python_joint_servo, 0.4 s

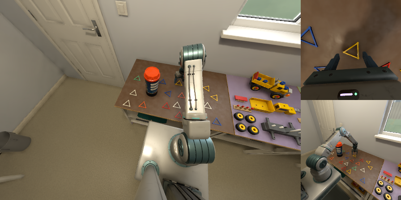R joints -15 62 -17 79 23 43 -40, 662 50 784, 0 0 -100, 50 -87 0, 73. Torso joints 545. Base. Camera -13 166 1538, 47 12 -87, 24 -97 0
arm.servo_j([-0.265, 1.081, -0.299, 1.379, 0.396, 0.744, -0.702])
arm.gripper.move(0.073)
torso.move(0.545)
base.move(0.000, 0.000, 0.000)

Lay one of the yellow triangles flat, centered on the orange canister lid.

arm.servo_j([-0.255, 1.138, -0.282, 1.355, 0.403, 0.707, -0.700])
